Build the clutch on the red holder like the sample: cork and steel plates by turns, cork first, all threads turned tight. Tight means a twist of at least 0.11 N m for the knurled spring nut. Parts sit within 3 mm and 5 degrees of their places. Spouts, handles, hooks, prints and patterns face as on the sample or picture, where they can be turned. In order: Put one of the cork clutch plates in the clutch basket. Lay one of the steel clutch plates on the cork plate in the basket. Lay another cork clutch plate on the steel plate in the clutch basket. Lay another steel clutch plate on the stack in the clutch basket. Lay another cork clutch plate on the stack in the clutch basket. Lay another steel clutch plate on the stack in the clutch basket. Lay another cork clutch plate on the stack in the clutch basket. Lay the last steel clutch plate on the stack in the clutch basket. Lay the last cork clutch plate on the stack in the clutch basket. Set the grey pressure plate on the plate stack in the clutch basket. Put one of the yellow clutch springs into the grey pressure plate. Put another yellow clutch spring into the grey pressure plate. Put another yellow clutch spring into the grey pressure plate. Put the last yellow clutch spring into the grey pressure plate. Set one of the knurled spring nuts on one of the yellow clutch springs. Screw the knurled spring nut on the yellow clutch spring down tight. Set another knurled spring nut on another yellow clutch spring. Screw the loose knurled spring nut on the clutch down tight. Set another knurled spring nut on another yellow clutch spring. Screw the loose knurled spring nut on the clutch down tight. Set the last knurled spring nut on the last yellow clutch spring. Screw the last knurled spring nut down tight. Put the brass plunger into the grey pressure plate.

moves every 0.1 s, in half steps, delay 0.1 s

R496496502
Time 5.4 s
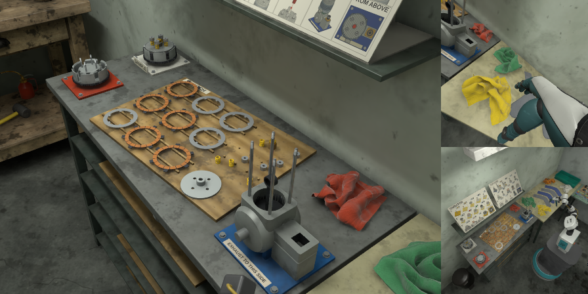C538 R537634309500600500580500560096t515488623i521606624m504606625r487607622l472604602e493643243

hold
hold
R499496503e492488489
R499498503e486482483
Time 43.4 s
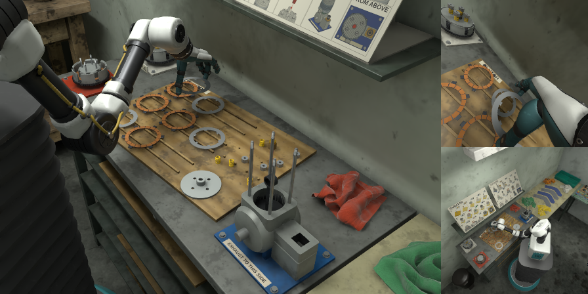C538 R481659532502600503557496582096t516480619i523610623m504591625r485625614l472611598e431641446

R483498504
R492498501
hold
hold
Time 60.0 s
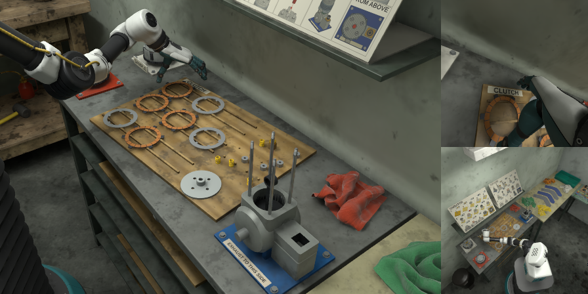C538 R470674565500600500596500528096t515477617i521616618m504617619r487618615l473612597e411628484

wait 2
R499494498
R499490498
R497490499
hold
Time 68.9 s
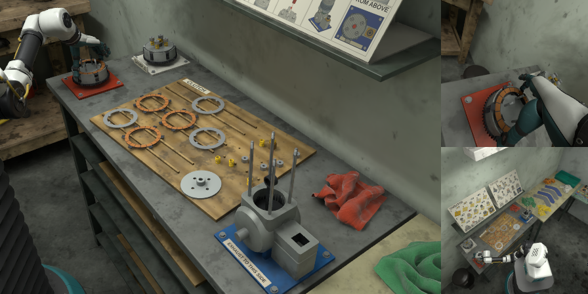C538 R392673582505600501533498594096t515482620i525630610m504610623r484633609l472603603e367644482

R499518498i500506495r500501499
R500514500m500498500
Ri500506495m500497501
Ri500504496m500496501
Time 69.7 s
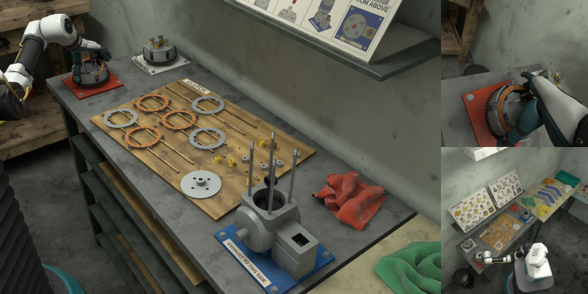C538 R392677581505600501533498594096t514482620i525638603m504605624r484634608l472603603e367644481

R497500499t500499499i500501500m500502500r500501499
Ri500498502
Ri500496503
hold
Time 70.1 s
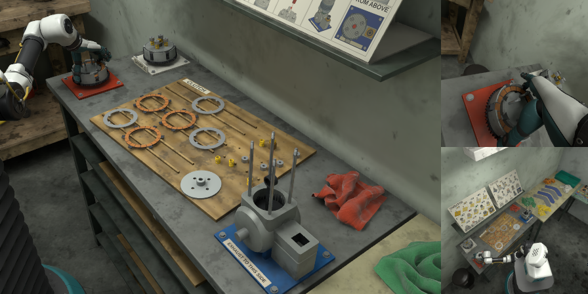C538 R392677581505600501533498594096t514481619i525636605m504606624r484635607l472603603e367644481

R497496499i500499501m500501501r500498501l500501499
R497486499
R497472499r500499501l500501500
R497452499l501499501
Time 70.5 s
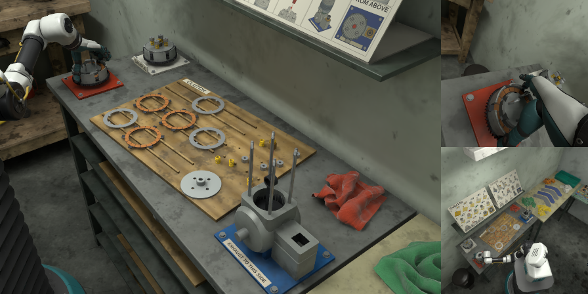C538 R392676581505600501533498594096t514481619i525633608m504608625r484633608l472604602e367644481

R497436499t500502502
R499432498t500503502l501500500
R499438498t503502501i499496503m500505497r501495503l500505497
R499454498t501499499i497490507m500508495r502490506l500506496
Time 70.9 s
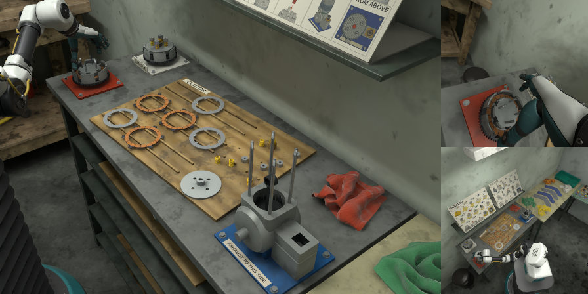C538 R392664581505600501533498594096t514483621i525633608m504608625r484633608l473603603e367643484

R499468498t500497498i497487508r503487507
R497482499t501497498i498490505r502489505l500504497
Rt500498499i499496502r502493503l499504497
Rt500498499i499501499r501496501
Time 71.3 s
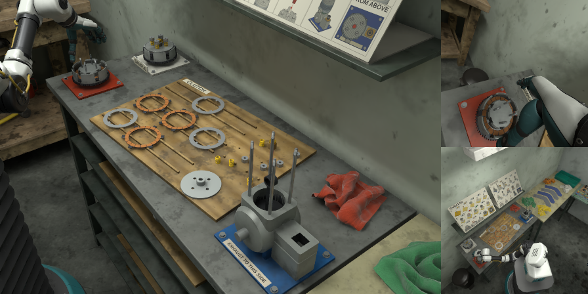C538 R392659581505600501533498594096t516480619i522615620m504616620r487618616l473609599e367642487

Rl499504497
Ri500504497m500499500r500498501
Ri500504497
hold
hold
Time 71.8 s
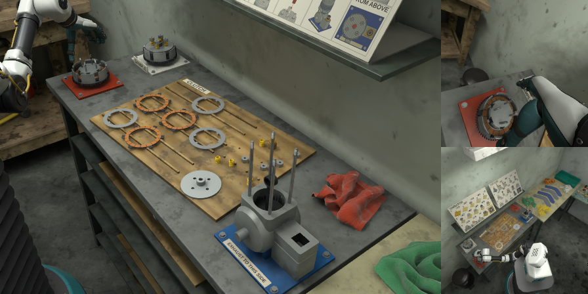C538 R392659581505600501533498594096t515479618i521614621m504615620r487616617l472612597e367642487

R499498498i500504498
hold
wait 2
B500499496
B498494485
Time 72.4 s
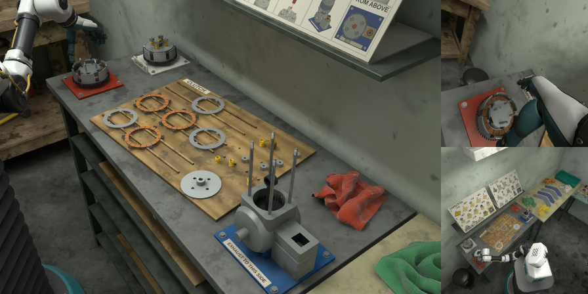C538 R392659581505600501533498594096t515479618i521617619m504615620r487616617l472612597e368642487

B495487469
Ri500500499 B493480454
B491475441
B489471432
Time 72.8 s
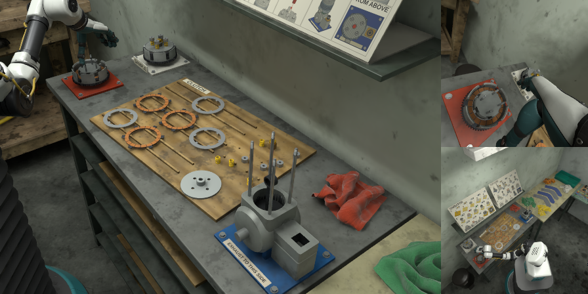C538 R406659574505600500540498592096t516479618i521617619m504615620r487616617l472612597e375642481

B488470427
R496496498 B488470427
B489472431
B490475439
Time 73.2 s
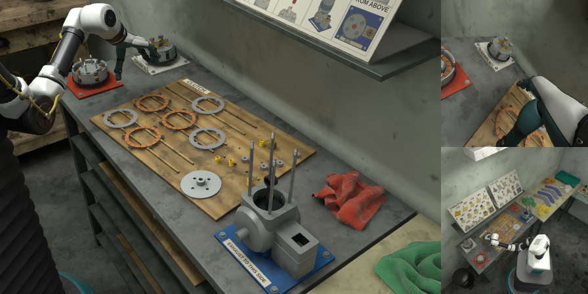C538 R441659548504600499558498582096t516479618i521614621m504615620r487616617l472612597e391642464

B492480451
B495486466
B498493482
hold
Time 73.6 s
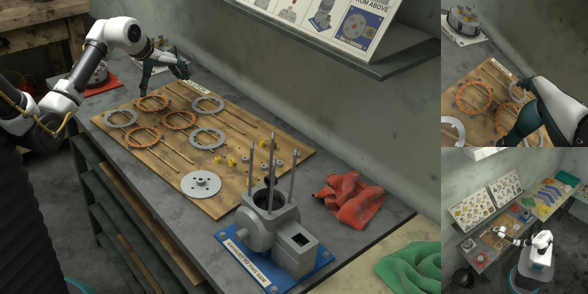C538 R462659525504600499569498572096t516479618i521614621m504615620r487616617l472612597e400642450

hold
hold
hold
hold
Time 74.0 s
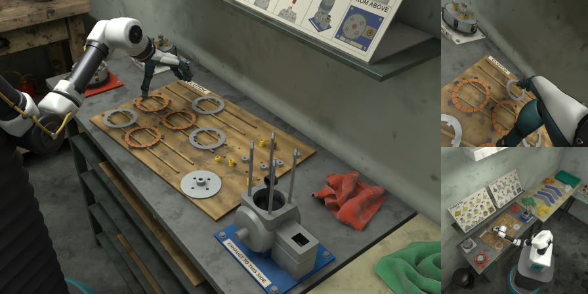C538 R462659525505600498570498572096t516479618i521614621m504615620r487616617l472612597e400642449

hold
hold
hold
R512496487500492503500t500502501i501502499m500498502r500498501l500499500
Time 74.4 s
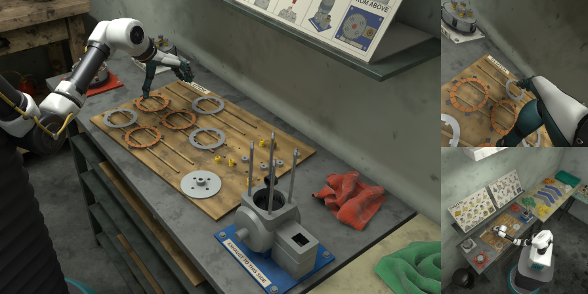C538 R463659524504600499570498572096t516479618i521614621m504615620r487616617l472612597e401642449

R530496472501484506500
R553498454501476506500m500499501
R561498446502470504500
R566508439502466504500l499502499
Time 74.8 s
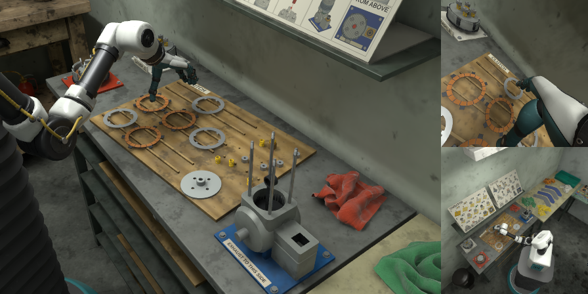C538 R469659519502600499562500578096t515480619i521613621m504613622r487614618l473608599e411642441

R563518439502466501500
R558536446503470500500
R552548451504472498500i500502498l500502499
R545548458507476497500
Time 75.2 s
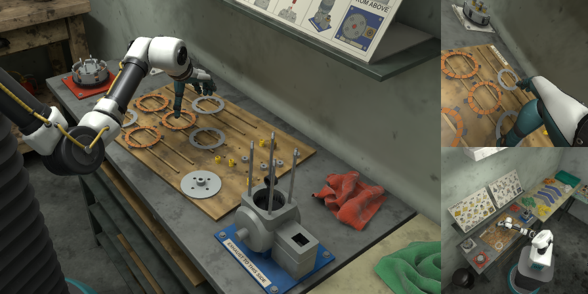C538 R483664507501600500542499591096t515481619i521613621m504614621r487614618l472610598e430635421

R534538466507482497500
R524526478507488497500
R513516485
R505504494503498500500
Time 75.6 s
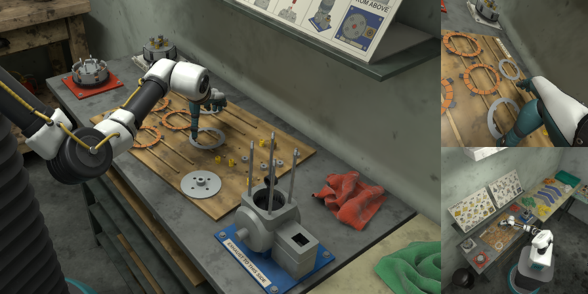C538 R491673500502600505529495596096t515481619i521611622m504614621r487614618l472610599e436630411

hold
hold
R497498500
R497500500
R497516500500498500500
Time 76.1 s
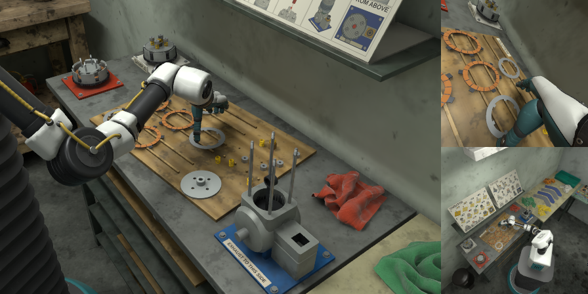C538 R492674499502600506528494596096t515481619i521611622m504614621r487614618l472610599e437629410

R497532500
R499536502
R499530504
R499522504
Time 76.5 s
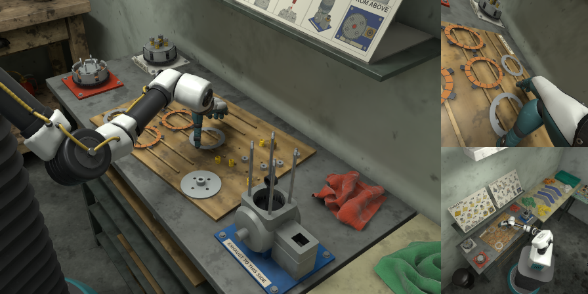C538 R492680499502600506527494596096t515481619i521611622m504614621r487614618l472610599e434631412

R498516506
hold
hold
hold
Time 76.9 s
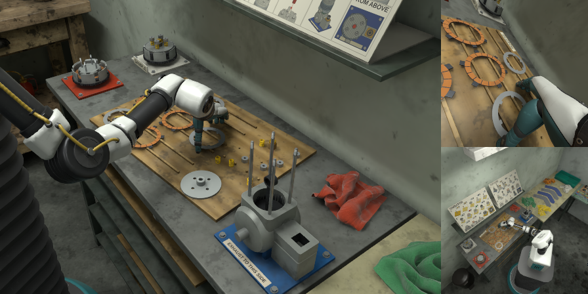C538 R492683500502600506527494596096t515480619i521611622m504614621r487614618l472610599e433632414

Ri502503499m500492502r498505498
R497498500500500500500
Ri502503498m500492501r499505498
Ri501503498m500492501r500503499
Rt500501500i500503498m500492501
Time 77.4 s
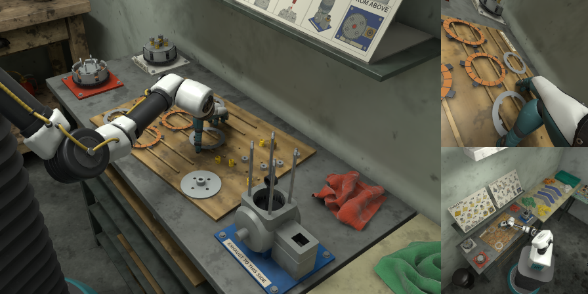C538 R492683500502600505527494596096t515480619i523613621m504606623r486618616l472610599e433632414

Ri500504498m500492500r500502500
Ri500504498m500493500r500502500
Rm500493501r500502499
Ri500503498r500503499
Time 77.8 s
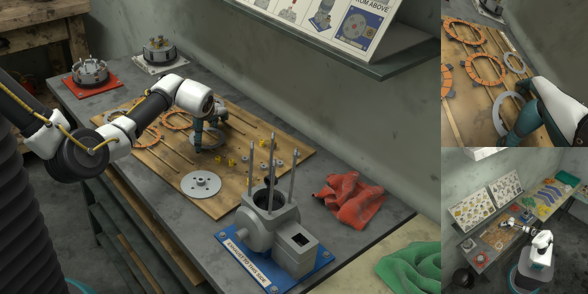C538 R492683500501600506527494596096t515480619i523613621m504596623r486621615l472610599e433632414

Rm500495501
Rm500494501
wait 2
R498500499
Rt499501501
R498498499
R498496499
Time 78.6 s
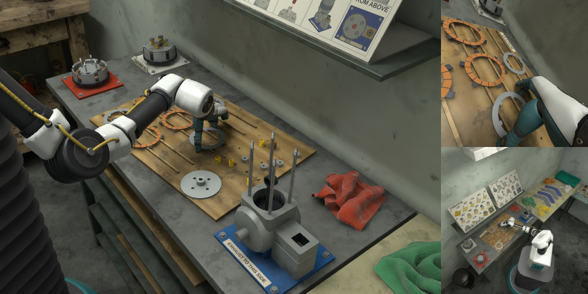C538 R492683500502600506527494596096t515480619i523612622m504592625r486624614l472610599e434632414

R498490499
R498482499
R497468500
R497456500
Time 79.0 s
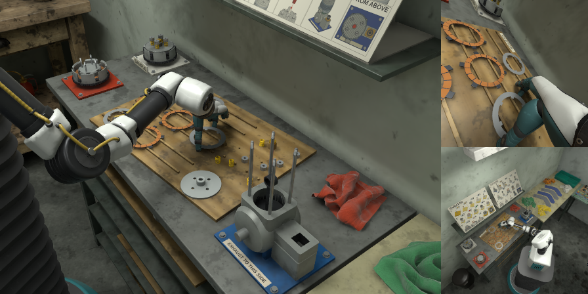C538 R492681500502600506527494596096t515480619i523612622m504591625r486624614l472610599e434632413

R497456500
R497468500
R499482502
hold
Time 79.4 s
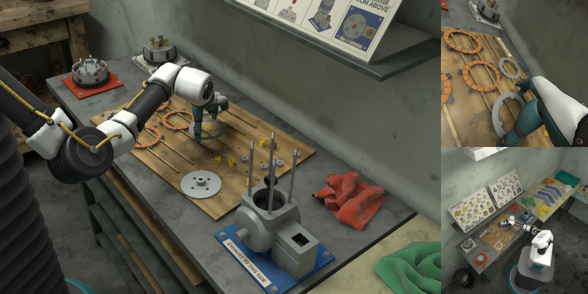C538 R492674500502600506527494596096t515480619i523612622m504591625r486624614l472610599e436630411

hold
R497496500
R493494503
R478488516497494500500
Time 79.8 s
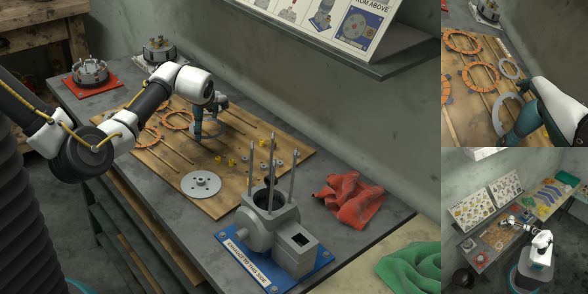C538 R492674500502600506527494596096t515480619i523612622m504591625r486624614l472610599e437629411

R460480535494486501500
R440470556494480501500
R428464569493476500500
R418462577494474501500
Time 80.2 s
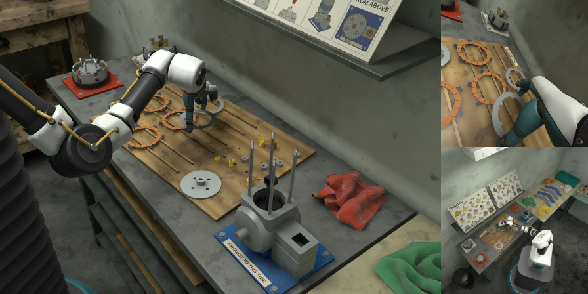C538 R481669510501600502515498599096t515480619i523612622m504591625r486624614l472610599e432633422

R417460578494472501500
R418462574497472500500
R418462574500472500500
R418470574500472500500
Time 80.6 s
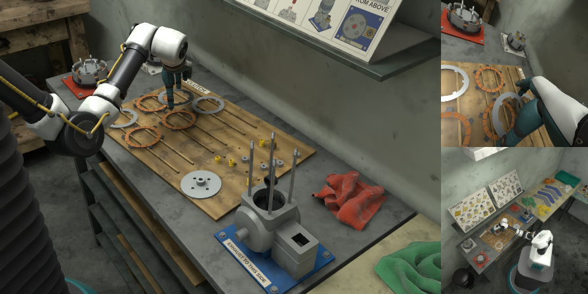C538 R467663524500600500497500600096t515480619i523612622m504591625r486624614l472610599e425636437

R415476577500472500500
R415486577500472500500
R412492577503472500500
R414496576506472499500
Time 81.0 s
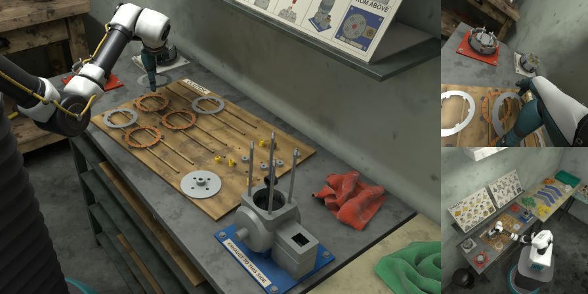C538 R449659540500600500477500597096t515480619i523612622m504591625r486624614l472610599e414635455

R416496573508472499500
R425494564510476497500
R437496553510480497500
R454496536507484497500
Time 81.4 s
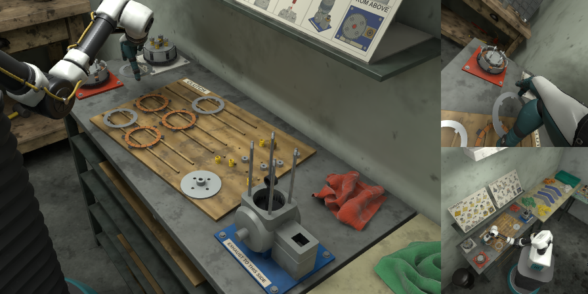C538 R433659555501600505459496591096t515480619i523612622m504591625r486624614l472610599e403631468

R471496523504490498500
R485496511
hold
hold
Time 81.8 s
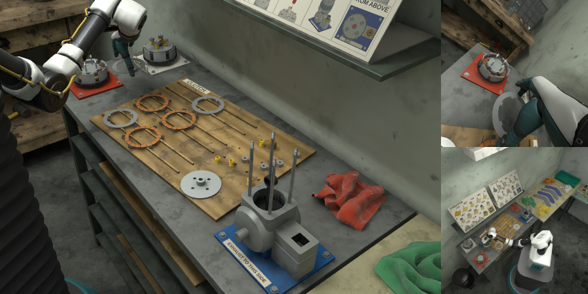C538 R428659560502600508454494588096t515480619i523612622m504591625r486624614l472610599e399629472

hold
R498496499 B500500501
B501502510
B502504527
B502507546
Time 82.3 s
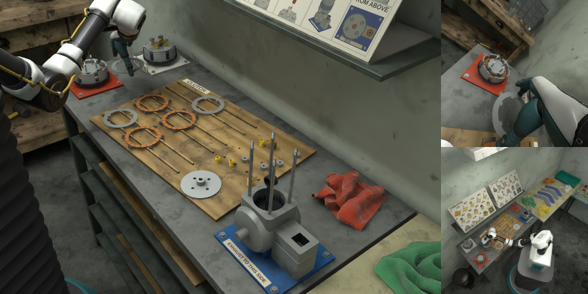C538 R426659561501600508452494588096t515480619i523612622m504591625r486624614l472610599e399629472

B503509558
B503510563
B503509560
B503507549
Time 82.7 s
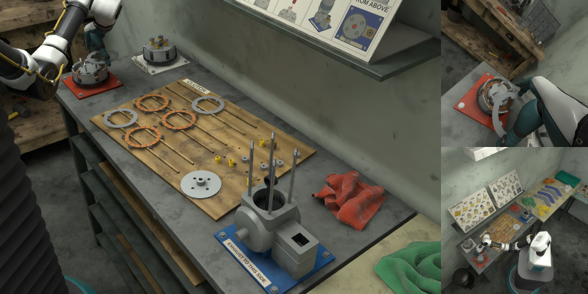C538 R401659576500600508438494579096t515480619i523612622m504591625r486624614l472610599e390629483

B502505534
hold
hold
hold
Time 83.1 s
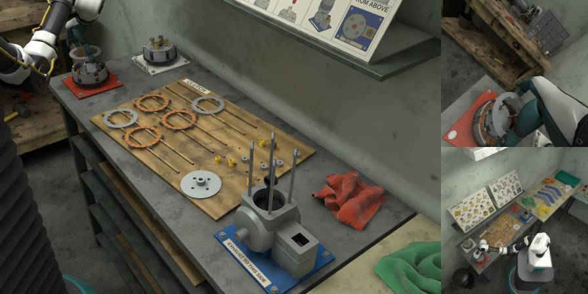C538 R389659582500600508432494573096t515480619i523612622m504591625r486624614l472610599e384629489

hold
hold
hold
hold
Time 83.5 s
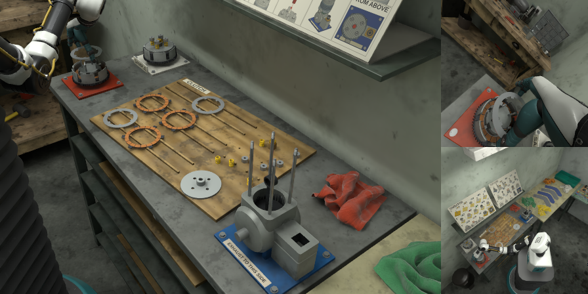C538 R390659582500600508433494574096t515480619i523612622m504591625r486624614l472610599e384629489

hold
hold
R499500498
R499518496
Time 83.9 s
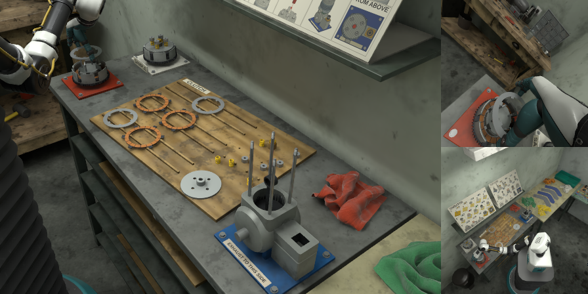C538 R390659582500600508432494574096t515480619i523612622m504591625r486624614l472610599e384629489

R499538496502500499500
R499548496
R499542498
R499532498
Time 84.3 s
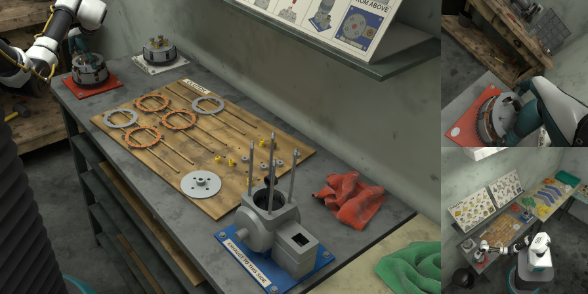C538 R390667581500600508432494573096t515480619i523612622m504591625r486624614l472610599e384631488

R499520498
R499512498
R497512497
R497512497
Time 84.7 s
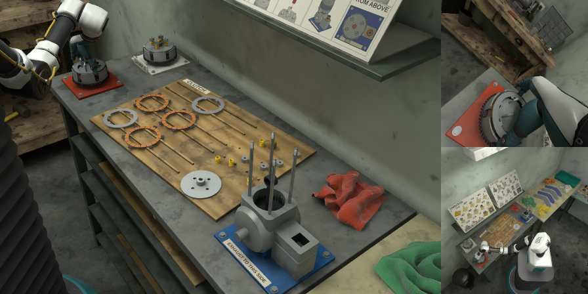C538 R390672581500600508432494574096t514480619i523612622m504591625r486624614l472610599e384631487

R496512498
R496510498
hold
Rm501499500
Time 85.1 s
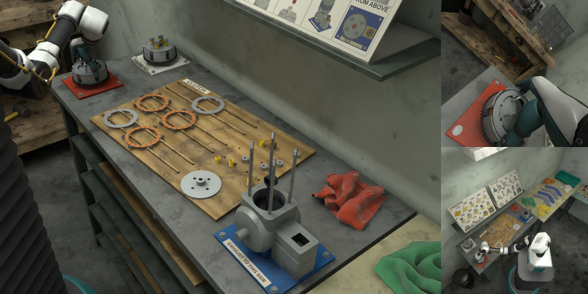C538 R390674581500600508433494574096t514480619i523612622m503589625r486624614l472610599e384631487

hold
Ri500503499
Rt500501500i500501500m500499500l500501500
Rt500499499m500501500r500501499l500501499
Rt500496498i500502499m500503500r500503497l500503498
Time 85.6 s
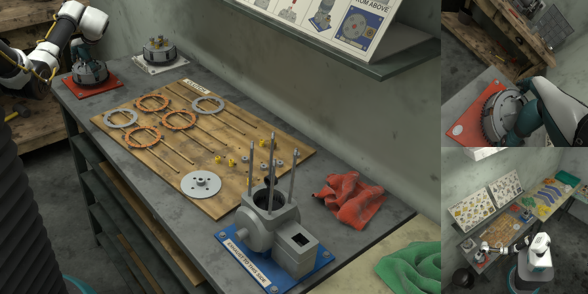C538 R390674581500600508433494574096t514480619i523614621m503589625r486624614l472610598e384631487

Rt503494497i500505497m500506500r500505496l500505496
Rt502490494i499508495m500524497r501501498
Rt499491493i499505496m501526495r501493503l500501499
Rt498494493i499504497m501525492r501490504
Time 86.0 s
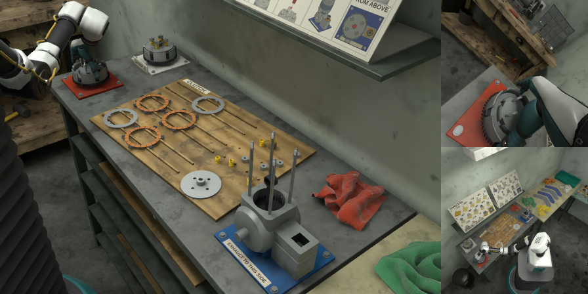C538 R390675581500600508432494574096t516472615i522615620m503604624r486627611l472615595e384632487

Rt499502500i500503498m501508496r501491504l500499501
Rt501507505i500502498m500500499
Rt498510508i500503498l500499501
Rt500507505m500497501
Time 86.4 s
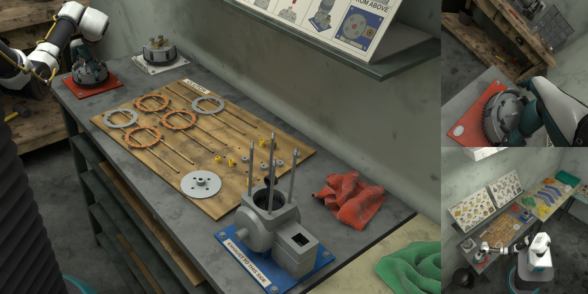C538 R390675581500600508432494573096t514474616i521614620m504617619r487617616l472613596e384632486

R499492498t499505502r500499500
R499480498t503503500
R497462500t504503500
R497440500t505502499
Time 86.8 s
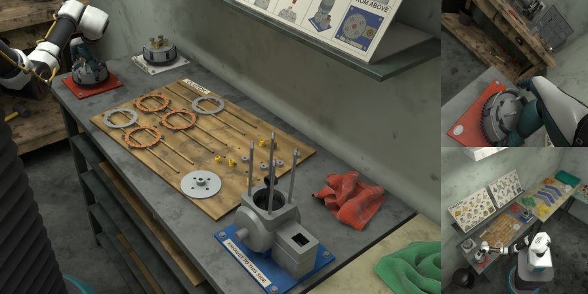C538 R390673581500600508432494574096t514479617i521614620m504615620r487616616l472613596e384632486

R496430498t504500500
R497438497t501499500
R497456497
R499478498t499499500
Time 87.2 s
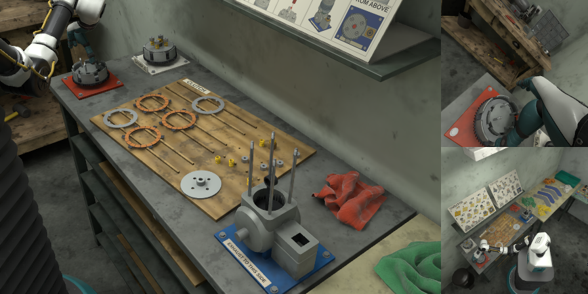C538 R390660581500600509432494574096t518480617i521614620m504615620r487616616l472613596e384630488

Rt499499500
Rt499499500
Rt498500500
R500496497t498499500i500503497m500502499r500502499l500502498
R514496489497508500500t498498499i500503497
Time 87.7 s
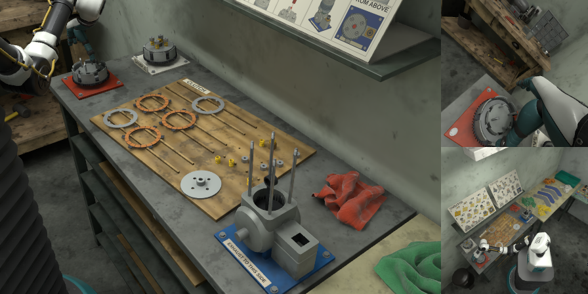C538 R390659581500600508432494574096t516479618i521614620m504615620r487616616l472613596e384630489

R532496476494516499500i500503497
R552496463493526501500i500503497
R566496454491532502500i500503497
R573498450491536502500i500503497
